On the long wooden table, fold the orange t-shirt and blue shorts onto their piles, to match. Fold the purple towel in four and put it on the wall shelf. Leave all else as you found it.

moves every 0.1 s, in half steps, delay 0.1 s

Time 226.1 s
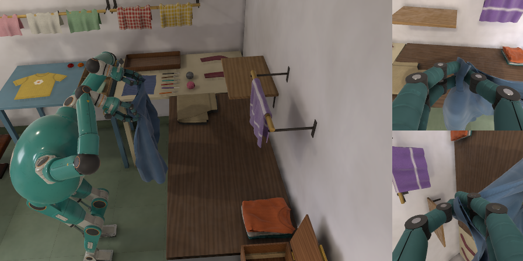C542 R421732524581559504441581497000t500494646i512504648m488507647e384732458 L417732597590543505506500400001t500514645i512496646m488496646e362736661

R498536501e512542506 L498538501e523550494
R497534500e507538502 L497536500e521546494
R497536500e504536499 L499536498e519546492
R499538498e503536498 L499538498e519548492
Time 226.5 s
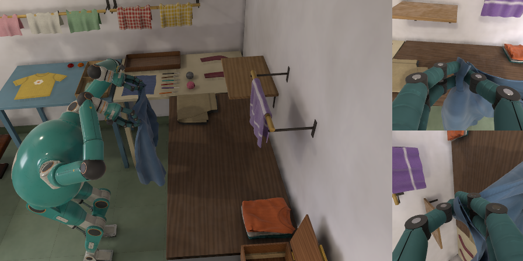C542 R421741524581559504442581497000t500494646i512504648m488507647e388743459 L417741597590543505506500400001t500514645i512496646m488496646e368750659

R499542498e503538498 L498542501e521550494
R500540500e503536498 L498538501e519548495
R498538501e503536498 L500538500e518546494
R497536500502500499500e503536498 L499538498e518546494
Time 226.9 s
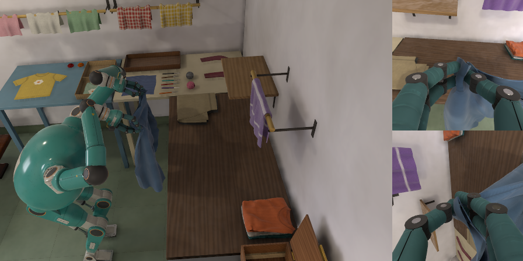C542 R421750524581559504441581497000t500494646i512504648m488507647e388751459 L417750597590543505506500400001t500514645i512496646m488496646e372760658

R497540500e503538498 L497540500e521548494
R497536500e502534499 L497536500499500498500e516544495
R497526500499500498500e501530502 L498528501e511536494
R497514500e502520503 L497514500
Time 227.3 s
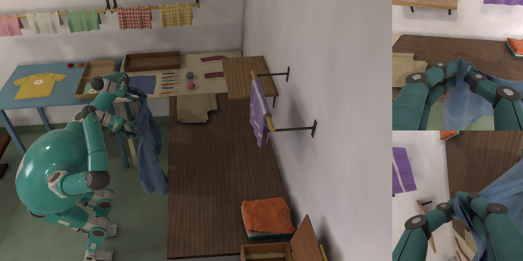C542 R420757524581558504442582497000t500494646i512504648m488507647e389759459 L416757597590543505506499400001t500514645i512496646m488496646e375770657

R497504500e500506500 L497502500
hold
hold
hold
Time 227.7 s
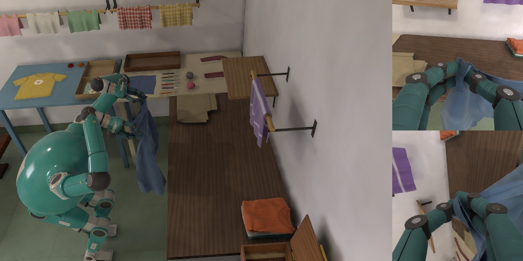C542 R420758524582558504442582497000t500494646i512504648m488507647e389759459 L416757597590543505506499400001t500514645i512496646m488496646e376770656

hold
R500500500
hold
hold
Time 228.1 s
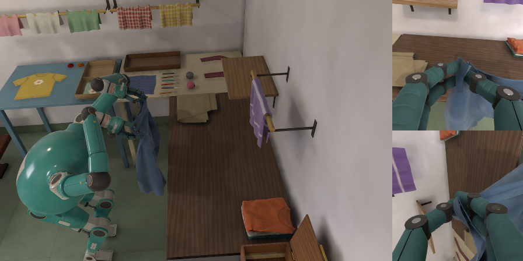C542 R420758524582558504442582497000t500494646i512504648m488507647e389759459 L416757597590543505506499400001t500514645i512496646m488496646e376770656

hold
hold
hold
hold
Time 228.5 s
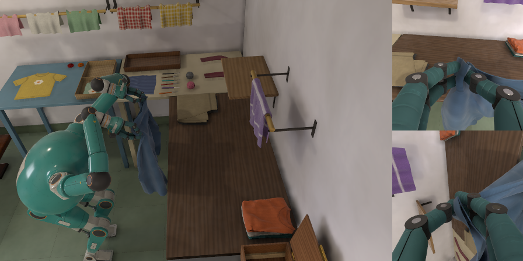C542 R420758524582558504442582497000t500494646i512504648m488507647e389759459 L416757597590543505506499400001t500514645i512496646m488496646e376770656

hold
hold
hold
hold
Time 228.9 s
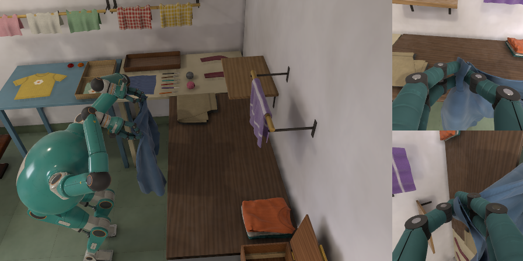C542 R420758524582558504442582497000t500494646i512504648m488507647e389759459 L416757597590543505506499400001t500514645i512496646m488496646e376770656

hold
hold
hold
R499502498 L499504498e494498505
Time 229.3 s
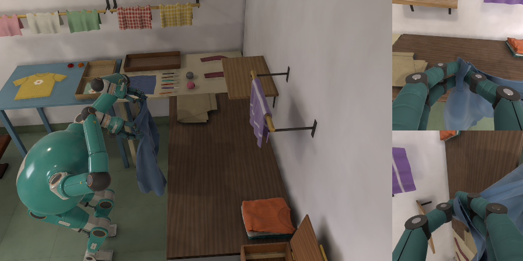C542 R420758524582558504442582497000t500494646i512504648m488507647e389759459 L416757597590543505506499400001t500514645i512496646m488496646e376770656

R500506497501500502500e491496489 L499508498e489496509
R499514493e488496481 L499514498501500502500e489496509
R500520490501500504500e490500480 L499520496e491498507
R502530486501500507500e495510481 L501528494501500504500e487498510
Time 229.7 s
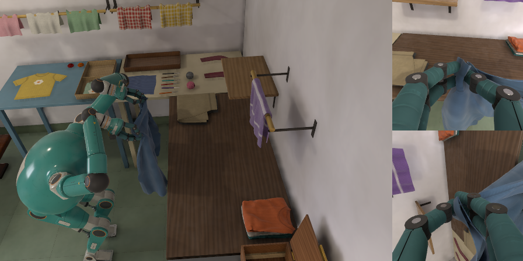C542 R420761523580559505441581497000t500494646i512504648m488507647e387759456 L416761596590543505506500400001t500514645i512496646m488496646e374770658

R503534485499500508500e500516480 L501536492499500506500e486496511
R502542483499500508500e501520479 L500544490501500507500e486496511
R502548480500500510500e500524474 L501550492501500507500e487498510
R501552479500500513500 L503552490499500508500e495504509
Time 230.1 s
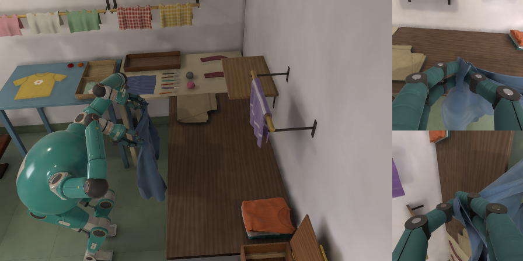C542 R420768520577563504437577497000t500494646i512504648m488507647e387762452 L416769595588547506506500400001t500514645i512496646m488496646e371769660

R502554480500500513500 L503554490499502508500e505512503
R504554482500502513500 L504556492499502508500e510518503
R503554485500502513500 L504556492499500508500e511518501
R503554488498500514500e493516478 L502554493500500510500e510516500
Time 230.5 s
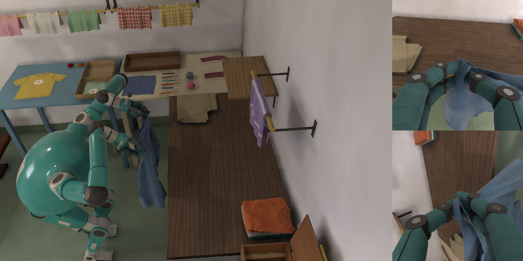C542 R421782516570571503429570497000t500495646i512504648m488507647e387769446 L417782592585553505505500400001t500514645i512496646m488496646e372772661

R503552488498500514500e487508477 L502552493500500510500e510516500
R503550490500500513500e492512481 L505552493500500510500e511516501
R506550495500500513500e500518487 L509550495499500511500e511516501
R515552496500500513500 L513552497498500514500e510520503
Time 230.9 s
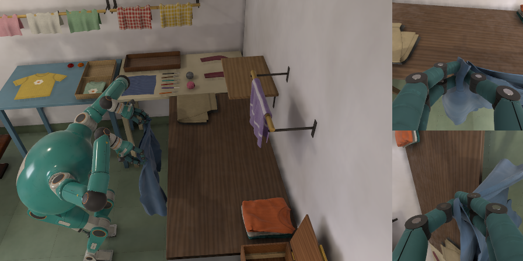C542 R421792514564577503423564497000t500495646i512504648m488507647e385771443 L418792591581558505505500400001t500514645i512496646m488496646e374775661

R520554497498500514500 L519554498500500516500e511522501
R526554497500500516500 L526552497501500517500e514524502
R532552498501500514500 L532552498501502517500e513524497
R534550499500500513500 L536550497500500516500e512524503
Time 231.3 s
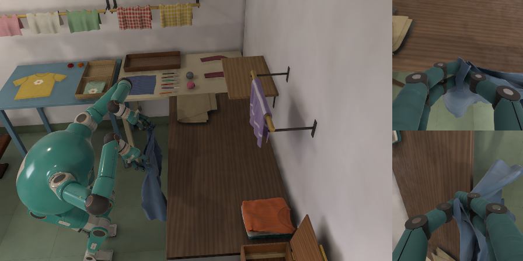C542 R427805513554584503416554497000t500495646i512504648m488507647e388777441 L423806591573569504505501400001t500514645i512496646m488496646e377781661

R537548499498500514500 L540548499497500515500
R541546501498500514500 L540546499498500517500
R541542501500500513500 L541542501500500516500
R541538501501500512500 L541536501500500513500
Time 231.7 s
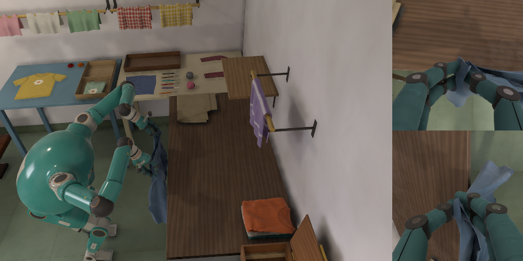C542 R435816513545589502411545496000t500495646i512504648m488507648e391782443 L432816590564577504505500400001t500514645i512496646m488496646e381786660

R541532501500500510500 L541530504499500511500
R542530502499500508500 L542530502499500511500
R546530504499500506500 L545528503500500510500
R550528502501500504500 L550526502500502510500
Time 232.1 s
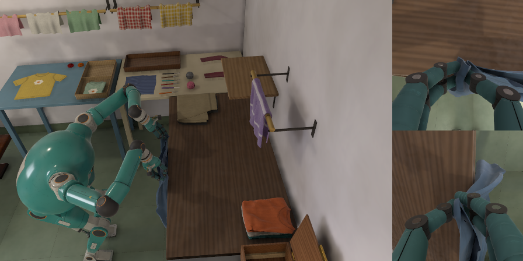C542 R444822513539592502408539496000t500495646i512504648m488507648e394785445 L440822591558582504505500400001t500514645i512496646m488496646e383789658

R551524503499500506500 L552524502499502508500
R551522503499500506500 L552522502499500508500
R551520503499500506500 L551520503499500508500
R548516503501500504500e513504523 L547514501501500507500
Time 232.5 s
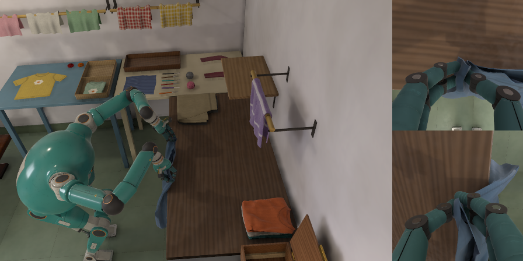C542 R456828514534594501406534496000t500495646i512504648m488507648e399790452 L452828592551586503505500400001t500514645i512496646m488496646e388793653

R542512502500500503500i500481490 L541510501499500506500
R534506501500500503500 L534508501498500504500
R527504502 L527506502500500503500
R518502501 L518504501
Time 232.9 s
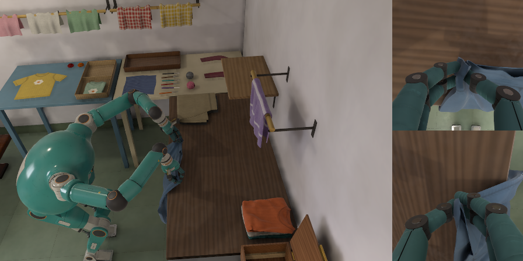C542 R464830514531595502405531496000t500495646i512504648m488507648e402790456 L460830592547588502505500400001t500514645i512496646m488496646e391795650

R511502501 L511500501
R506500501 L506500501500500500500
hold
hold
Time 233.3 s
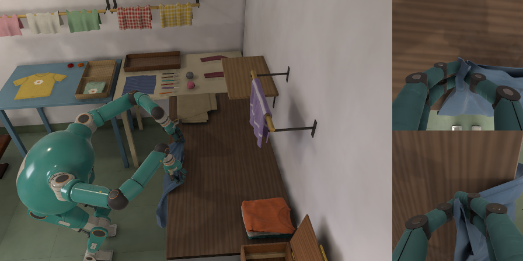C542 R465830515531595501405531496000t500495646i512504648m488507648e402790457 L461830592547588503505500400001t500514645i512496646m488496646e391795649

hold
hold
hold
hold
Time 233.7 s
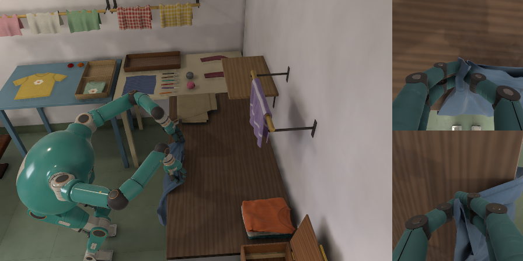C542 R465830515531595502405531496000t500495646i512504648m488507648e402790457 L461830592547588503505500400001t500514645i512496646m488496646e391795649

hold
hold
hold
hold
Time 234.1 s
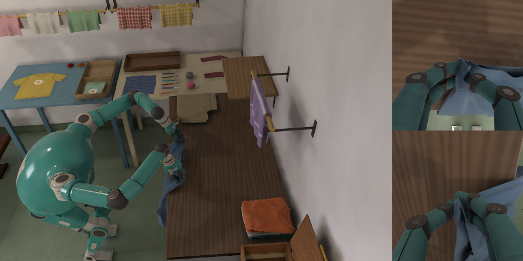C542 R465830515531595502405531496000t500495646i512504648m488507648e402790457 L461830592547588503505500400001t500514645i512496646m488496646e391795649

hold
hold
hold
hold
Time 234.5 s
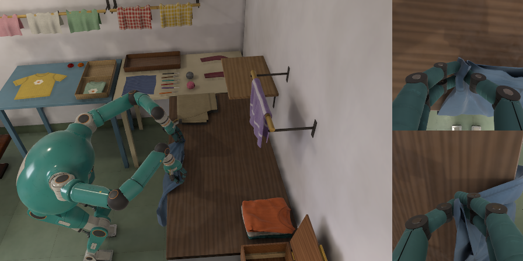C542 R465830515531595502405531496000t500495646i512504648m488507648e402790457 L461830592547588503505500400001t500514645i512496646m488496646e391795649

hold
hold
hold
hold
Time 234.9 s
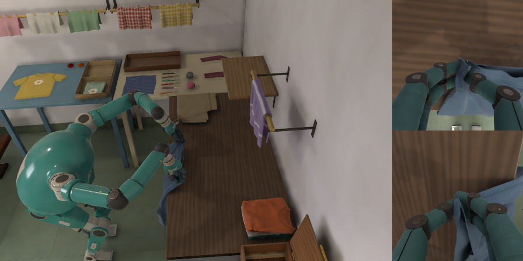C542 R465830515531595502405531496000t500495646i512504648m488507648e402790457 L461830592547588503505500400001t500514645i512496646m488496646e391795649

hold
hold
hold
hold
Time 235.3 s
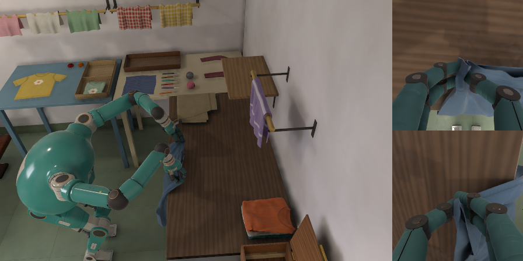C542 R465830515531595502405531496000t500495646i512504648m488507648e402790457 L461830592547588503505500400001t500514645i512496646m488496646e391795649

hold
hold
hold
hold
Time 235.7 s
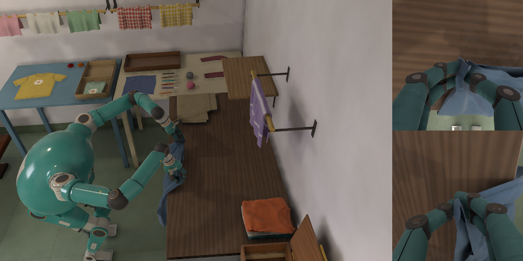C542 R465830515531595502405531496000t500495646i512504648m488507648e402790457 L461830592547588503505500400001t500514645i512496646m488496646e391795649

hold
hold
hold
hold
R509510498500500503500 L508508501
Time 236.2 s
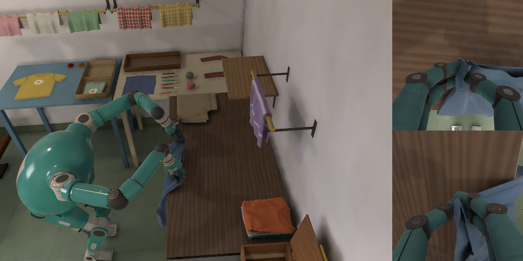C542 R465830515531595502405531496000t500495646i512504648m488507648e402790457 L461830592547588503505500400001t500514645i512496646m488496646e391795649

R519520498 L518520504
R526528497501500504500 L524530504
R527530499499500506500 L526532505
R526530497499500506500 L525528506
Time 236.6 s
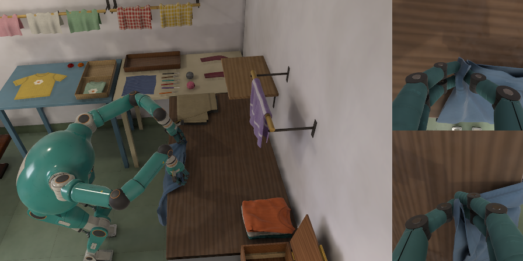C542 R469835514528596502404528496000t500495646i512504648m488507648e404793460 L465835593547588503505501400001t500514645i512496646m488496646e393798648

R522524498 L521522504
R512514499 L511514501
R503504500500500500500
R500500500 L501500502
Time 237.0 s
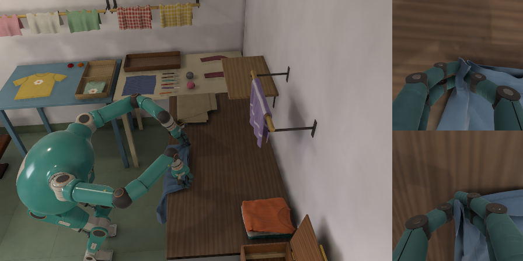C542 R473839514526596501404526495000t500495646i512504648m488507648e405795462 L469839593547588503505501400001t500514645i512496646m488496646e393799647

hold
hold
hold
B503500500
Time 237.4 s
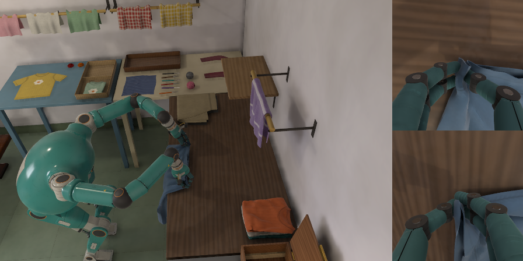C542 R473839514526596501404526495000t500495646i512504648m488507648e405795462 L469839593547588503505500400001t500514645i512496646m488496646e393799647

B511500500
B522500500
B534500500
B544500500
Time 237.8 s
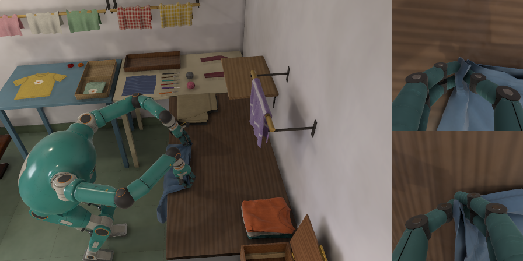C542 R478838514527596501404527495000t500495646i512504648m488508648e414795463 L475839594547588503505500400001t500514645i512496646m488496646e402799647

R506502501 B552500500
B558500500
B563500500
B566500500
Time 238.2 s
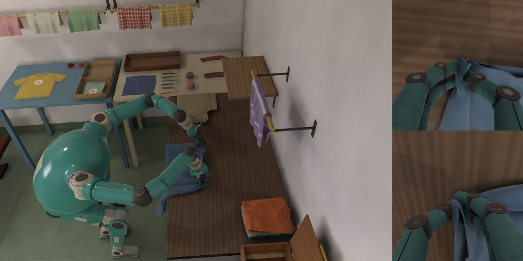C542 R502838515526596501404526495000t500495646i512504648m488508648e438795464 L498839595547588503505500400001t500514645i512496646m488496646e427799648

B566500500
B564500500
B560500500
B553500500
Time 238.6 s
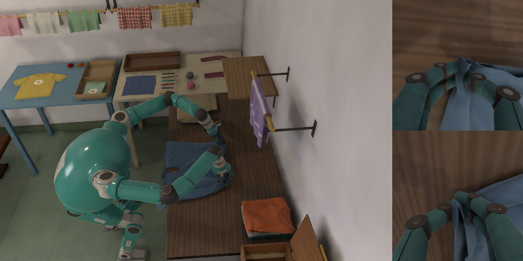C542 R531839517526597501404526495000t500495646i512504648m488508648e466795465 L527839596547588503505500400001t500514645i512496646m488496646e454799650

B545500500
B536500500
B525500500
B514500500
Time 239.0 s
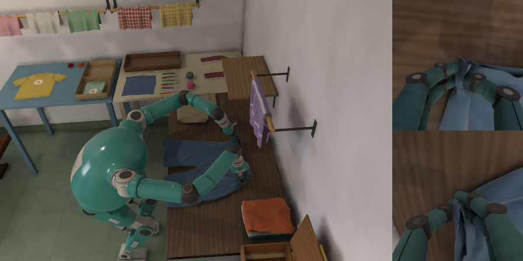C542 R550839518526597501404526495000t500495646i512504648m488507648e483795466 L546839597547588503505500400001t500514645i512496646m488496646e471799651

hold
hold
hold
hold
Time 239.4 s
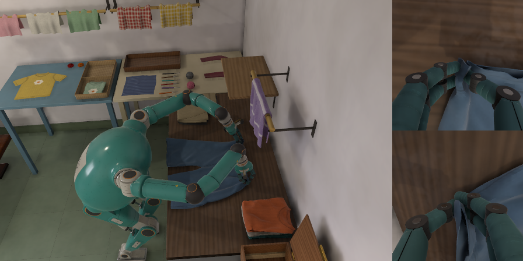C542 R551839518526596501404526495000t500495646i512504648m488507648e484795466 L547839597547588503505500400001t500514645i512496646m488496646e472799651

hold
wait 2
L500498500
hold
hold
